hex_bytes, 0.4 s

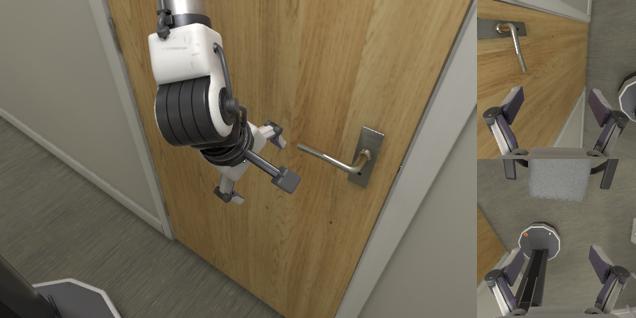R -513 342 -261, 0 100 0, -77 0 -64, 96. L 19 431 384, 33 87 38, -62 50 -60, 96. Camera 1521, -2 73 69, 100 3 0

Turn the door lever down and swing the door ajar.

7FF7FF800800800800000879692AC6B8F7B877C2E4
